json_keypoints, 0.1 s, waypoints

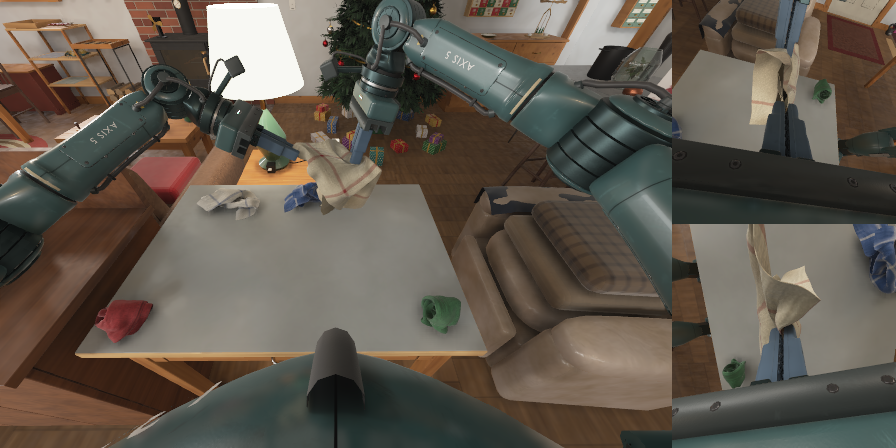R 552 -39 1069, -4 24 -97, 99 17 0, 3. L 537 83 1086, 2 -87 -50, -100 -3 1, 2. Base. Head 0 45. Camera 111 0 1321, 71 0 -71, 0 -100 0
{"right": {"points": [556.9, -68.6, 1185.7, 540.9, -41.2, 1069.5, 563.1, -37.3, 1069.5]}, "left": {"points": [534.6, 186.7, 1146.4, 526.4, 82.6, 1086.4, 548.2, 83.2, 1086.2]}, "base": [0.0, 0.0, 0.000], "head": [-0.001, 0.786]}

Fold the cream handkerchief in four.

{"right": {"points": [557.7, -72.9, 1182.0, 540.9, -43.5, 1066.3, 563.8, -39.5, 1066.3]}, "left": {"points": [536.3, 188.4, 1158.3, 526.9, 86.4, 1094.7, 549.8, 86.9, 1094.6]}, "base": [0.0, 1.0, 0.000], "head": [-0.001, 0.791]}
